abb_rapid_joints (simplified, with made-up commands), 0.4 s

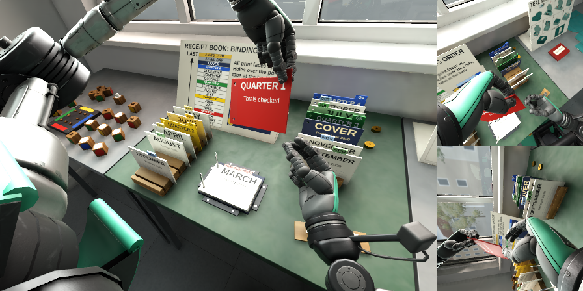R joints 71 29 -102 120 -46 -59 -130, 440 134 949, 30 85 43, 89 -10 -44, 19, tips 15 30 125, 24 64 126, 7 64 126, -10 40 66, -21 39 60. L joints 111 63 -78 100 109 -83 48, 497 191 1059, -40 -44 -80, -91 10 40, 0, tips 15 -40 124, 23 -52 126, 7 -53 125, -10 -42 56, -22 -42 51. Torso joints 191. Base. Head 38 36. Camera 152 54 1240, 52 50 -70, 60 -79 -12
T_ROB_R: MoveAbsJ [71.4,28.9,-102.2,120.0,-46.3,-59.4,-130.1], v10, fine, tool0;
T_ROB_R: g_MoveTo 19.3;
T_ROB_R: Set_thumb [14.8,29.7,124.7];
T_ROB_R: Set_index [23.6,63.9,125.7];
T_ROB_R: Set_middle [6.8,64.2,125.8];
T_ROB_R: Set_ring [-9.6,40.2,66.1];
T_ROB_R: Set_little [-21.4,39.3,59.9];
T_ROB_L: MoveAbsJ [110.5,63.1,-77.7,99.6,108.6,-83.5,48.0], v10, fine, tool0;
T_ROB_L: g_MoveTo 0.0;
T_ROB_L: Set_thumb [14.7,-39.7,124.0];
T_ROB_L: Set_index [22.8,-51.6,125.8];
T_ROB_L: Set_middle [6.6,-52.7,124.6];
T_ROB_L: Set_ring [-9.8,-42.4,56.0];
T_ROB_L: Set_little [-21.9,-41.5,51.3];
Set_torso [191.1];
Set_base [0.0,0.0,0.0];
Set_head [38.0,35.7];

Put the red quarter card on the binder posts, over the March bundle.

T_ROB_R: MoveAbsJ [71.7,29.2,-102.3,119.2,-49.0,-58.7,-129.2], v20, fine, tool0;
T_ROB_R: g_MoveTo 19.0;
T_ROB_R: Set_thumb [15.0,30.0,124.7];
T_ROB_R: Set_index [23.6,63.1,125.7];
T_ROB_R: Set_middle [6.8,64.4,125.8];
T_ROB_R: Set_ring [-9.7,39.7,65.7];
T_ROB_R: Set_little [-21.3,39.3,59.4];
T_ROB_L: Set_thumb [17.4,-61.6,114.3];
T_ROB_L: Set_index [20.2,-39.3,120.7];
T_ROB_L: Set_middle [5.5,-43.1,119.5];
T_ROB_L: Set_ring [-9.9,-42.3,56.2];
T_ROB_L: Set_little [-21.3,-40.6,52.0];
